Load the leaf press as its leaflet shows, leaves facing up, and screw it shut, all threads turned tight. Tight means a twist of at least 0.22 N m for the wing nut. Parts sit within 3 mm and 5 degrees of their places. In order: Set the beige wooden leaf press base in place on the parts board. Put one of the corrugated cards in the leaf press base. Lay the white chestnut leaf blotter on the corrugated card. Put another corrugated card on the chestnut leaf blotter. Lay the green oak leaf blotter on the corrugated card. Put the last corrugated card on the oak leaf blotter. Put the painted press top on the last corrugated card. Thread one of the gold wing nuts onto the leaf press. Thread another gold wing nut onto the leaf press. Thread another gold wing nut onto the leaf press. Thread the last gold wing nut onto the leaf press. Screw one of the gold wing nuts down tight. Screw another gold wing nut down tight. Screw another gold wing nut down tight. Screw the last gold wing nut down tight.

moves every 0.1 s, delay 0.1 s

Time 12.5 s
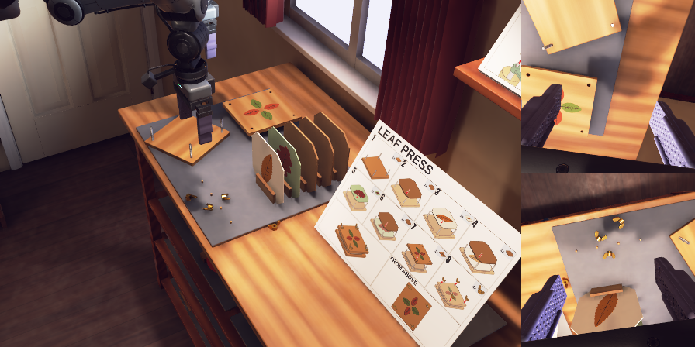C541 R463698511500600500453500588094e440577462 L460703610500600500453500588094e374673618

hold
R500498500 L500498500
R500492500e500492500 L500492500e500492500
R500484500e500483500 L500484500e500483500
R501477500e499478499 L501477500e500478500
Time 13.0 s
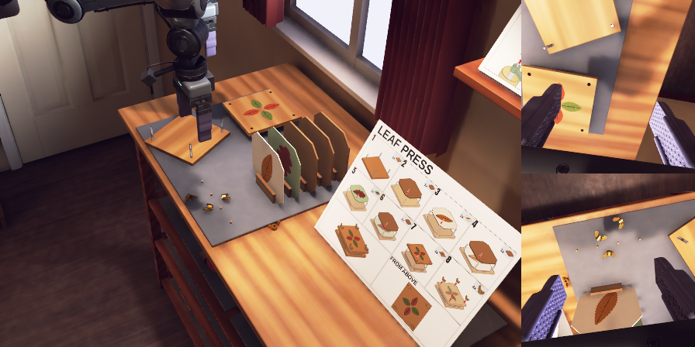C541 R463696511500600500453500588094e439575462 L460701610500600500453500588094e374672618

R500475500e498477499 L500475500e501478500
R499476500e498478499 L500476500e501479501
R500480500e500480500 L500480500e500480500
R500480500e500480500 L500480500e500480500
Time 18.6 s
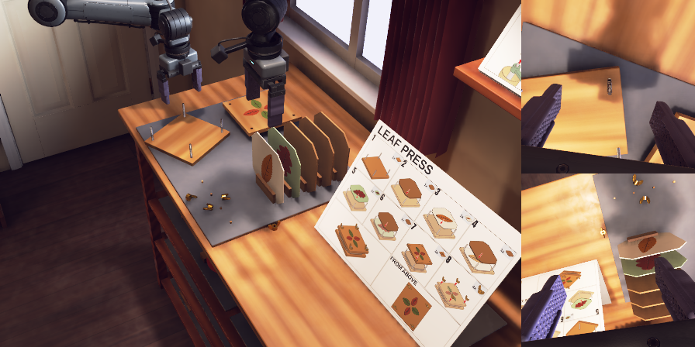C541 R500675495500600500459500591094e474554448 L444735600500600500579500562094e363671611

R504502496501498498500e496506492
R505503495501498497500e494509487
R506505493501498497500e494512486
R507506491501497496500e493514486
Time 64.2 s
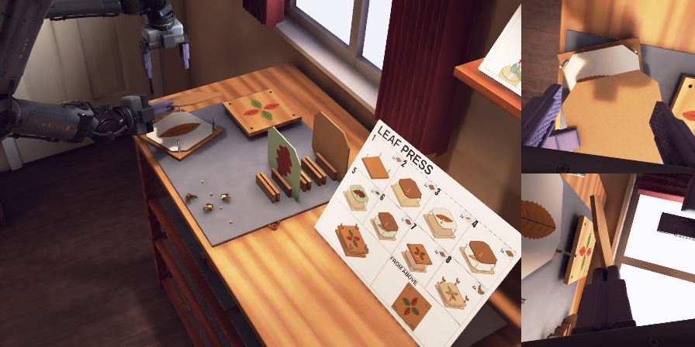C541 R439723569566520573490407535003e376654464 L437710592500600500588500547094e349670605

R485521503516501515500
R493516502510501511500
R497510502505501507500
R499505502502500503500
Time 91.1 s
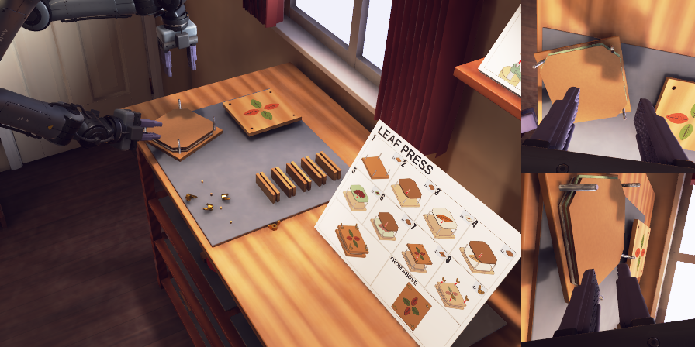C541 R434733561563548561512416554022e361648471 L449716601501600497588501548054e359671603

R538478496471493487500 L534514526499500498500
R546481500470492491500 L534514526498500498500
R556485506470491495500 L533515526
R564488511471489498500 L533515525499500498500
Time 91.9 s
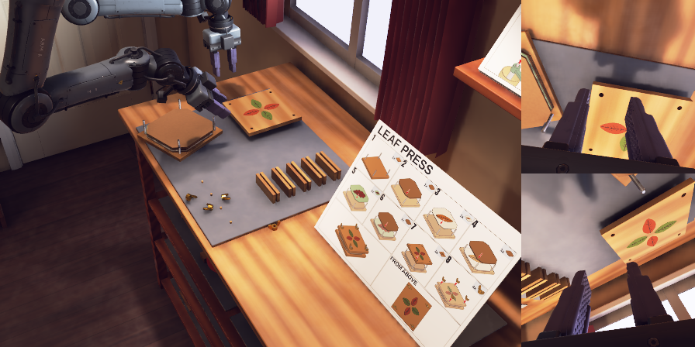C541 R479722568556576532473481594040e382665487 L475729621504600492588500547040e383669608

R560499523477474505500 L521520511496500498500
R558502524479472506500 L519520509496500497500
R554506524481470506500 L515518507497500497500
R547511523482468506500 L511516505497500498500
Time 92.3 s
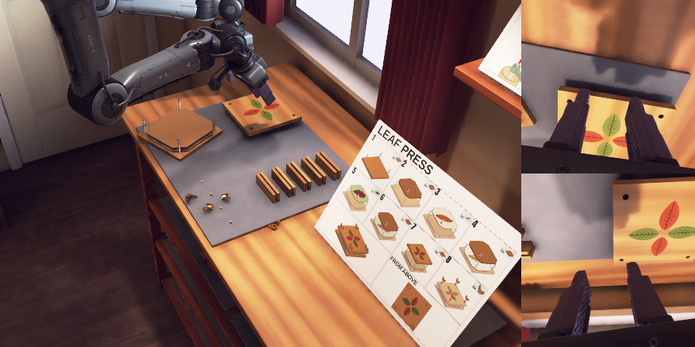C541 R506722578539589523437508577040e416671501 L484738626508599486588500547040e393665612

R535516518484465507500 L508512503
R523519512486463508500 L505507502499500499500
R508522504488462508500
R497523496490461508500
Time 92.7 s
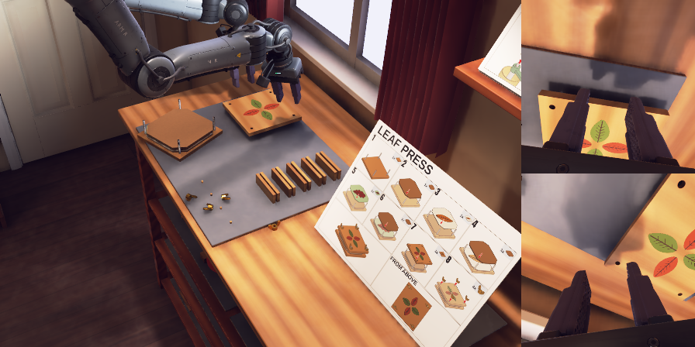C541 R520729586519597516406513530040e439665517 L487742627509598483588500547040e398663615

R488522491491461508500
R485519488493462507500
R487516488496468505500
R491513490497476503500
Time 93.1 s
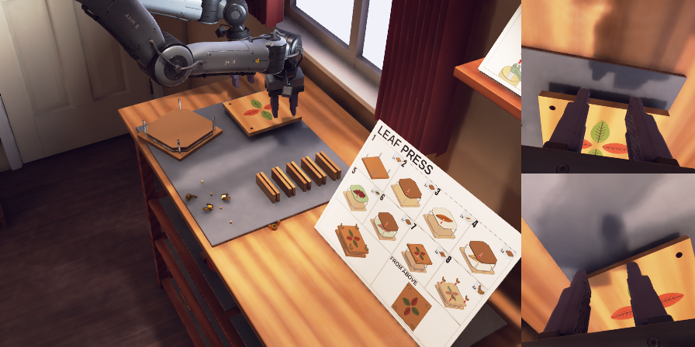C541 R514739581499600508406502467040e450660520 L487742627509598484588499547040e398663615

R495508494498485502500
R498505497499493501500
hold
R500501500500499500500
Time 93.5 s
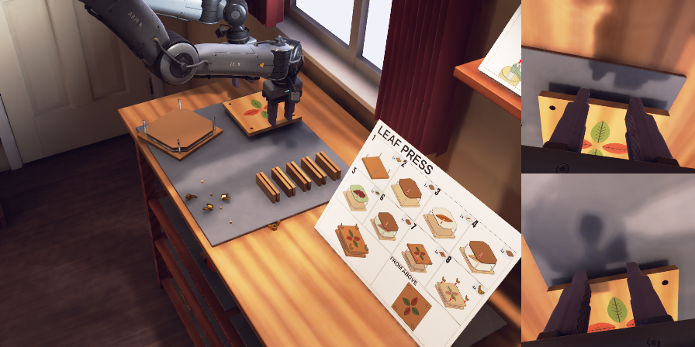C541 R513742579497600506412500453040e452659520 L487742627509598484588499547040e398663615

hold
hold
R500502501 L501503498
R499506501 L501507497
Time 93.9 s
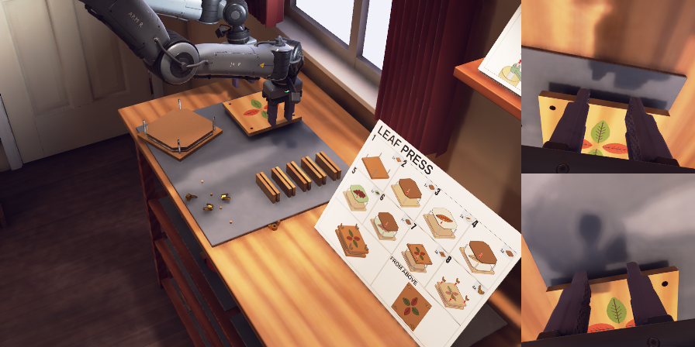C541 R513742579497600506412500453040e452659520 L487742627509598483588499547040e398663615

R498512502 L501512497
R497517501 L501517497499499501500
R499519501 L501519498
R500518501 L501518499500500500500
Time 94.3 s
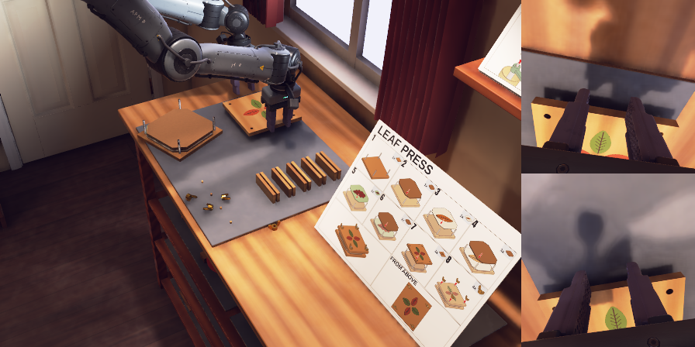C541 R512748580496600506412500453040e453658521 L487748625509598483588501548040e400662616

R499513502 L500514499
R498508503 L501509497
R498503505 L503504495
R497501506 L504500494
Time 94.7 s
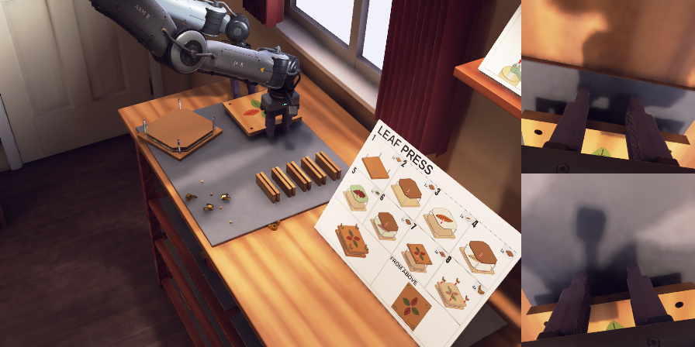C541 R511753581497600506412500453040e456655524 L488754624509598483588501547040e404660618

R497500506 L503500494
R496500507 L503500493
L503499493
hold
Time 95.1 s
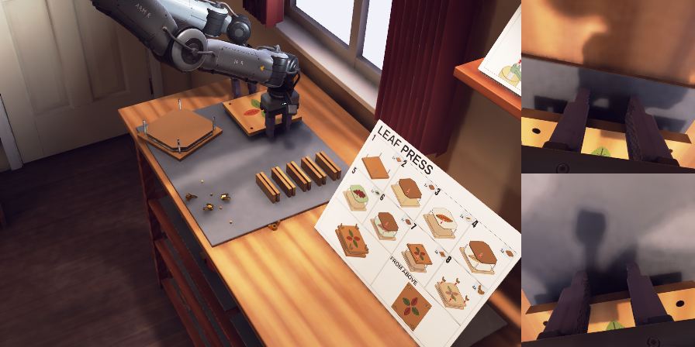C541 R511753581497600505412500453040e456655525 L488754624508598484588501548040e405660618

hold
R496496507 L503495493
R496491507 L503489493
R496481507 L504481493
R496474507 L504474492
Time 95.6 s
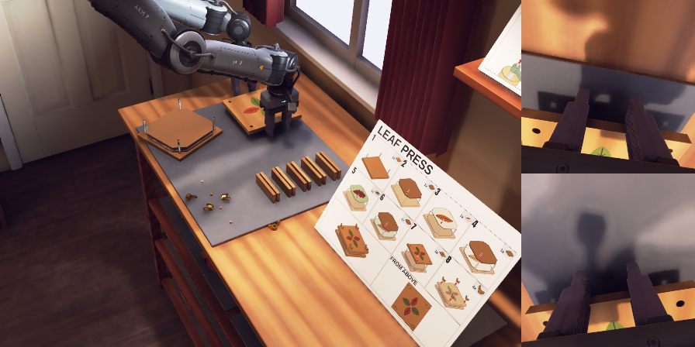C541 R511751581497600504412500453040e455655524 L488751624508598484588501547040e403660617

R493472506 L500472491
R489475505503499501500 L494474489498498499500
R482481503503497501500 L485480486498496499500
R476486500502495501500 L477486482499495499500
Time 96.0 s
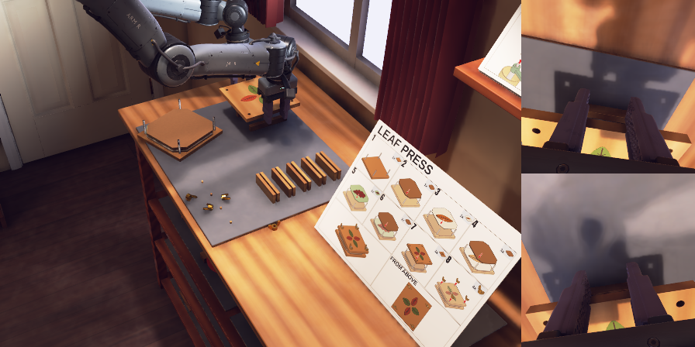C541 R509740580497600505412500452040e450660520 L485740623508598484587501549040e397664613

R468492498502494501500 L468493479499494499500
R463497497502493501500 L462497476498493498500
R461500496502493501500 L459499475498492498500
R460501496502492501500 L460499474498492499500
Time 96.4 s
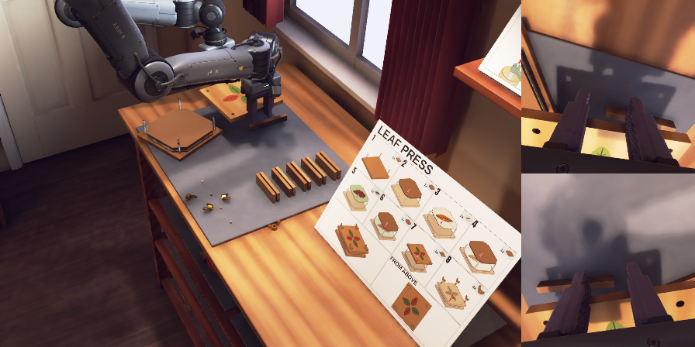C541 R497737576497600504417500443040e439666515 L469738616510598485582500557040e380669605

R460500496502492502500 L460499475499492499500
R460500496502493502500 L460499475499492499500
R459501496502493501500 L460499475498493499500
R459501496502492501500 L461499474498493498500e454492485
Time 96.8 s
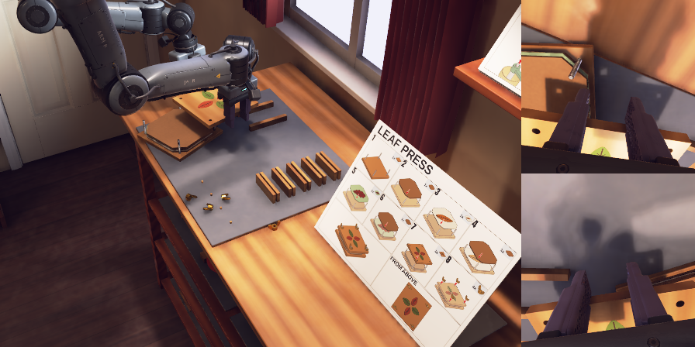C541 R482737571496600504425500434040e426670509 L449738608511599487575500566040e358670599

R460501496502493502500 L463499474498493498500
R461501497502493502500 L465498476498493498500
R467500499502494501500e474501489 L472498479499494498500
R472500501502496501500 L480498482499495498500
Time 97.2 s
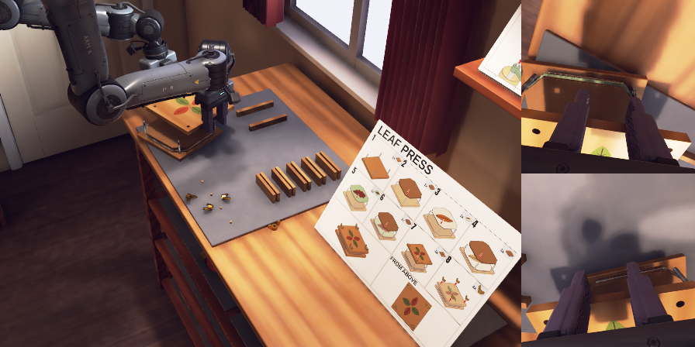C541 R466738567496600503433500426040e413671500 L430739599513599488566500575040e335666598

R479500502502497502500 L489497486
R485500504 L496497489498499498500
L502497492498499498500
L505497493
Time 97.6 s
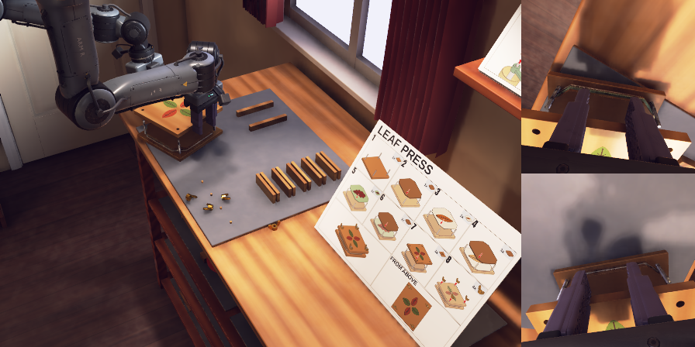C541 R462738566496600503435500424040e410671498 L424739597513599489564501577040e329664599

R494499506502500501500
hold
hold
R493502506 L507499494
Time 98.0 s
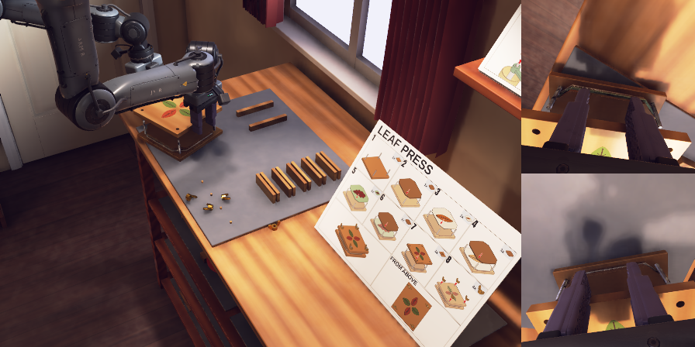C541 R462738566496600503436500423040e411671497 L424739597513599489564501577040e329664599

R493505505 L507502494499500498500
R493508505503501502500 L507505493500500497500
R493511505 L507508494
R493512506503500501500 L506509494
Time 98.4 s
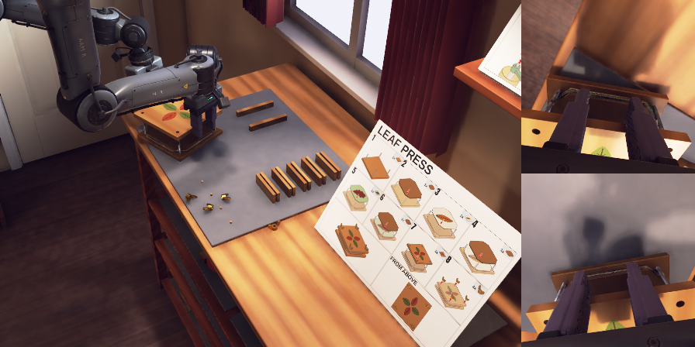C541 R462740565496600504435500424040e412671496 L424741597513599490564500577040e329664600

R494512506 L507509493499500498500
R494512506 L507510494
R493512507 L507510494
R493512506 L506510494
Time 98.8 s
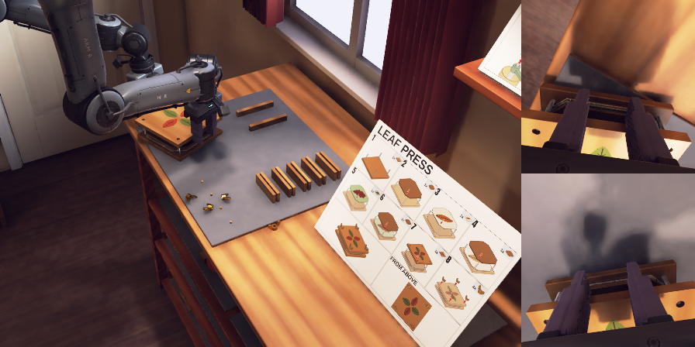C541 R462746565496600505435501424040e416671493 L424747597513599490564500577040e331665601

R493511506 L507509494
R494509506 L507506494
R494505506 L507502494
R493502506 L506500494
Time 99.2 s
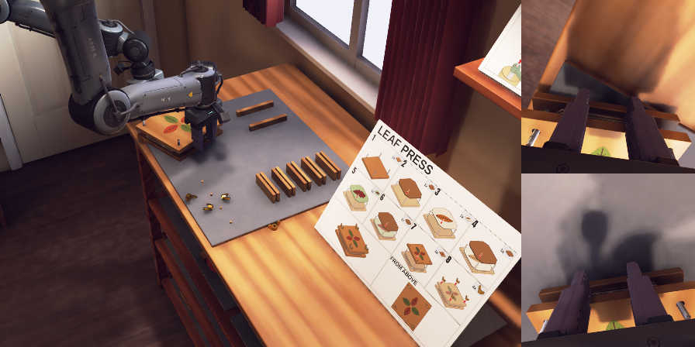C541 R462750565497600505435501424040e419671492 L424751597513599490564499577040e332665601

hold
hold
R495502504 L504499496
R497502502 L502499498
R501500499 L498497501
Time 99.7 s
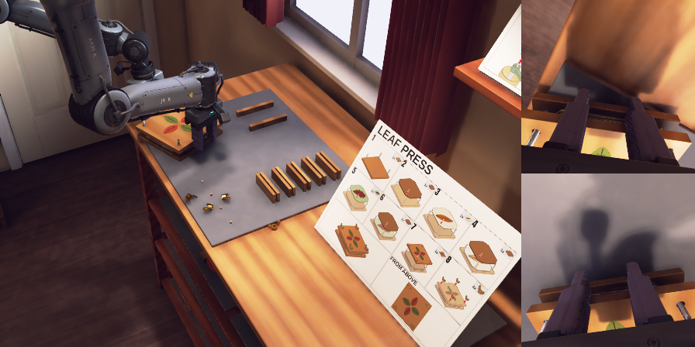C541 R462750565496600505436501423040e419671492 L424751597513599490564499577040e332665601

R504498496 L495495504
R505493495 L494492505
R503488497 L497489502
R501486499 L499487501
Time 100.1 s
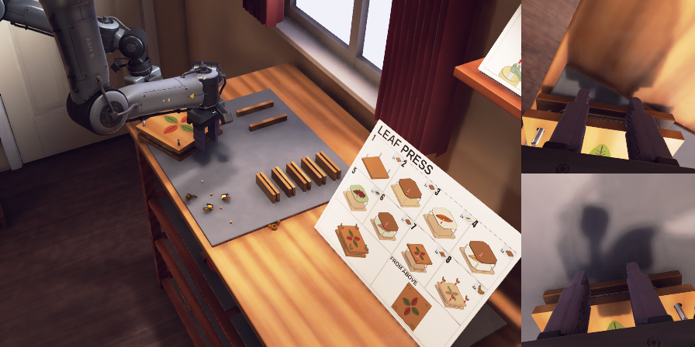C541 R463748564495600506435502424040e418671492 L422749598515598489564499577040e330664600

R500486500 L500486501
R500488500 L500487500
R500489500 L499488500500500500506
R500484499500502500500 L496483500500499500500
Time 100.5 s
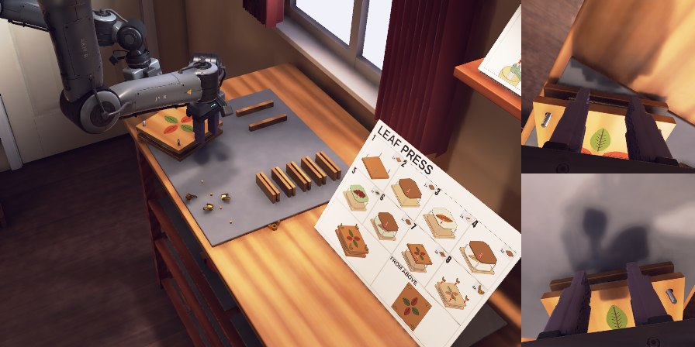C541 R463743564495600507435502424040e414671494 L422743598515598489564499577040e328663600

R500481498500505500500 L492477500501497501500
R498486492499514501500 L481481500501493504500
R499492486498524502500 L469489499501489506500
R497497479497536502500 L458495498502485507500
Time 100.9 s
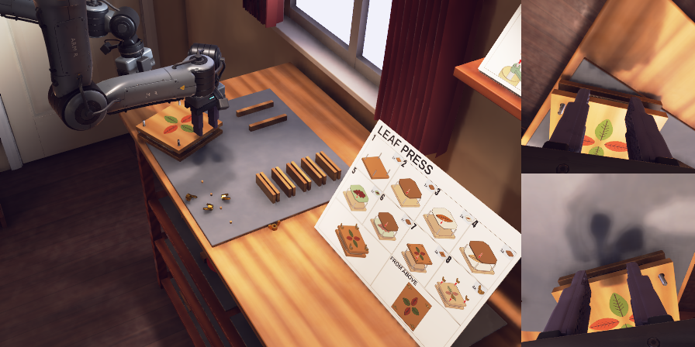C541 R463736560495600506421500439040e404671497 L414734598511599492556501583040e320660604

R496499475497546502500 L452499499503483507500
R496500471496550502500 L453501499504484507500
R496501470496552501500 L459500499503486506500
R497501471497553501500 L472500500502489504500
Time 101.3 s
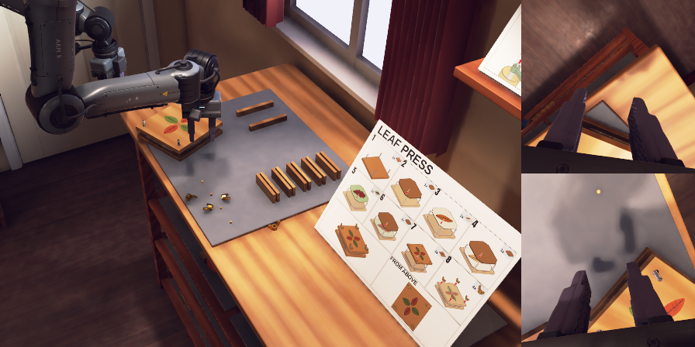C541 R461736550496600505400496499040e397670493 L396734597503600498537501593046e312654618

R496500470497553501500 L483501498502493503500
R497500470497552501500 L493500500
R498500471498552500500
R496500471498553500500
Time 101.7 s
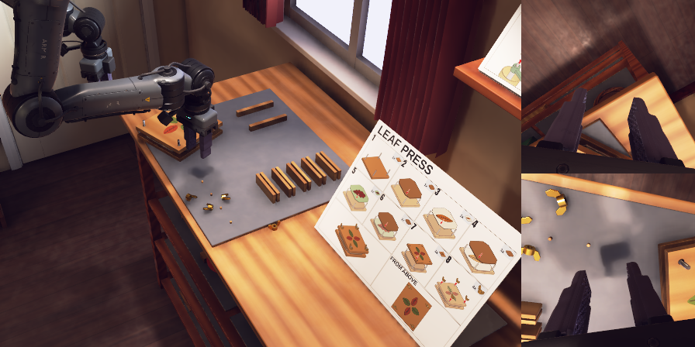C541 R460736537498600503431496572040e388667486 L390734597500600500528500596046e310651627

R496500470498553501500
R497500471498552500500
R496501471498551500500
R496504473498547500500
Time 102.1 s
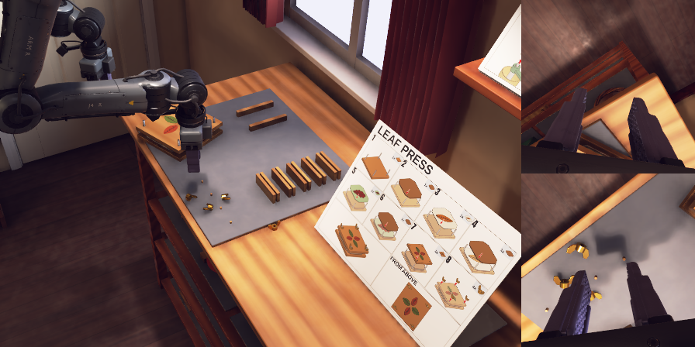C541 R459736524499600502505498600040e380663484 L390734597500600500528500596046e310651627

R497509477498541500500
R499516484499528500500
R499521491499517499500
R499518497499508499500
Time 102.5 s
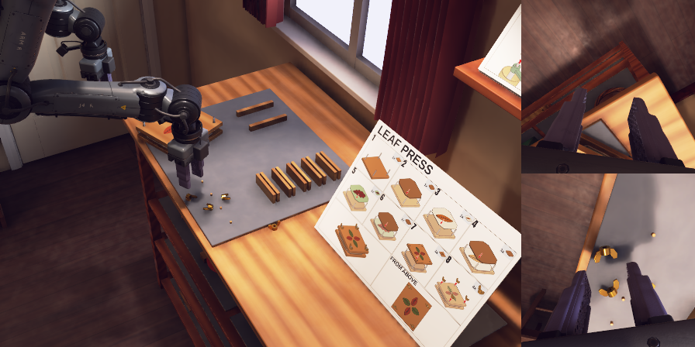C541 R457741515499600501556500583040e375662490 L390734597500600500528500596046e310651627

R500511498
R500505500
hold
hold
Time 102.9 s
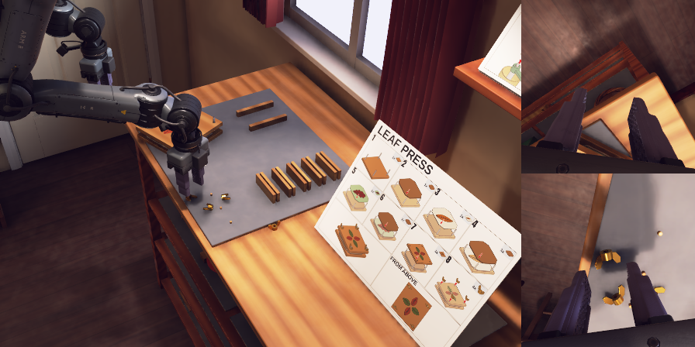C541 R457745514500600500559500581040e375662493 L390734597500600500528500596046e310651627

hold
R501502500499500501500
R501506499497500503500
R502511499495500504500
R502515498494500504500
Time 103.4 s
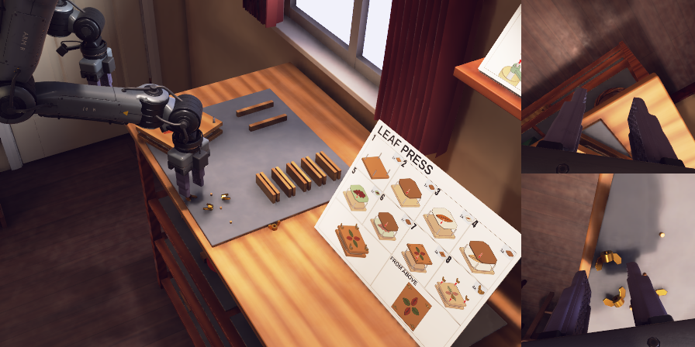C541 R458747514497600497559504581040e380664489 L390734597500600500528500596046e310651627

R501516499496500503500
R500516499
R499512500500500501500
R499507500
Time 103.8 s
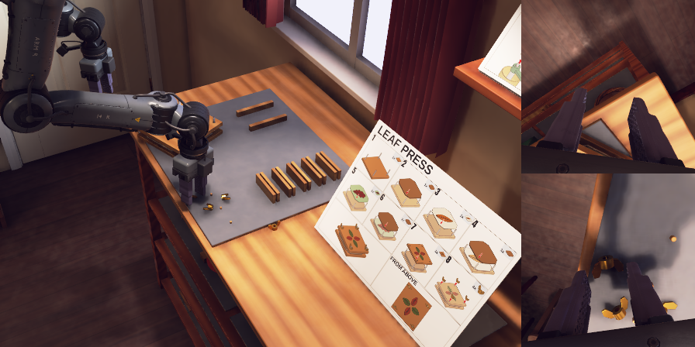C541 R458753514494599492559510580040e384665488 L390734597500600500528500596046e310651627

R501503500
hold
hold
R500501500500500500497
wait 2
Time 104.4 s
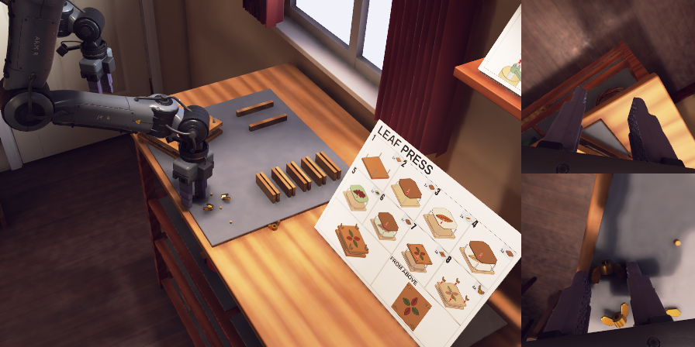C541 R458755514494599492559510580040e384666490 L390734597500600500528500596046e310651627

hold
R500501499499500500497
R500501499
R500501499500500500497
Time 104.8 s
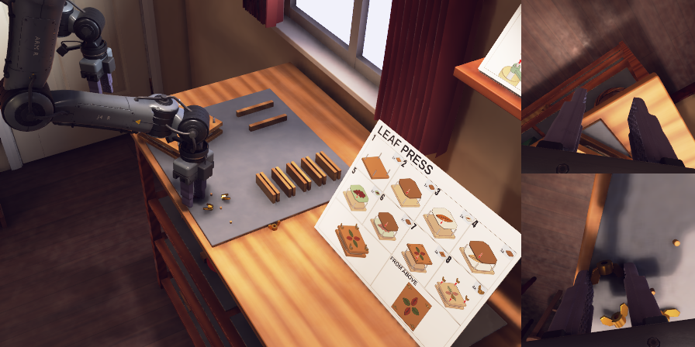C541 R458755514494599492559510580035e384666489 L390734597500600500528500596046e310651627

hold
hold
hold
R500498499
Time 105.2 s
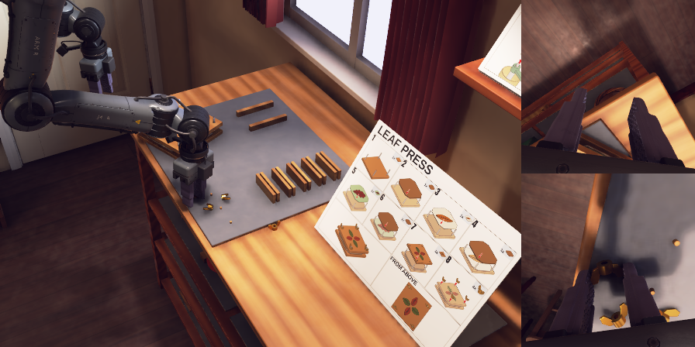C541 R458755514494600492559510580033e384666490 L390734597500600500528500596046e310651627

R500493499
R500485500500499500500
R500479502500498500500
R499475505501493500500
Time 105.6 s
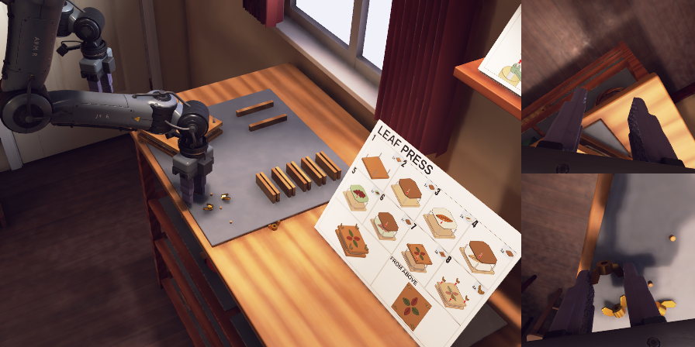C541 R458750514494600492558510581033e384665487 L390734597500600500528500596046e310651627

R498473510504487499500
R496477517507481496500
R493483524510476493500
R491489531513473488500
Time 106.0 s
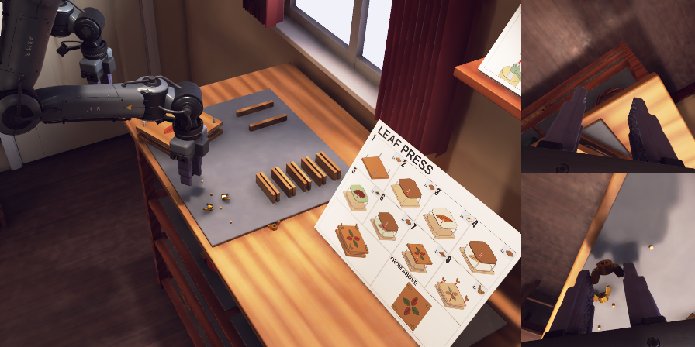C541 R457740519500600499538501593033e380663483 L390734597500600500528500596046e310651627

R490494535515473483500e456478523
R488496538516473478500e466476494
R486495539517473474500e475477475
R483495541517474472500e480479473
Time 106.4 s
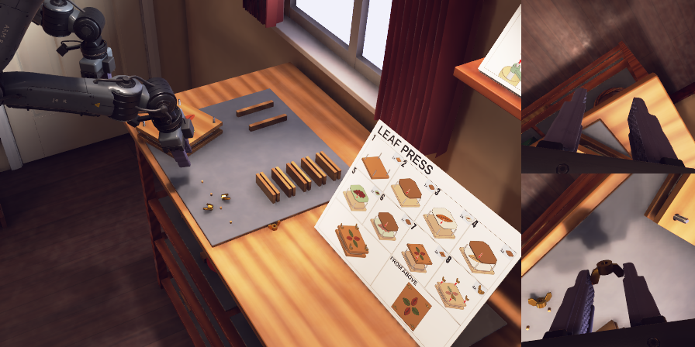C541 R452737535522594525494476597033e364655488 L390734597500600500528500596046e310651627

R481495542516476470500
R482495540513478467500
R482496537511480465500
R481497536510483464500
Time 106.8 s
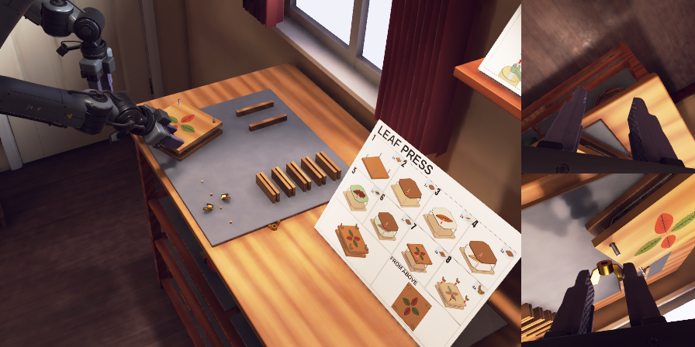C541 R444735553547569555448471580033e358647478 L390734597500600500528500596046e310651627

R481498535509486464500
R484501530509490467500
R487504524510494473500
R490507518511497480500
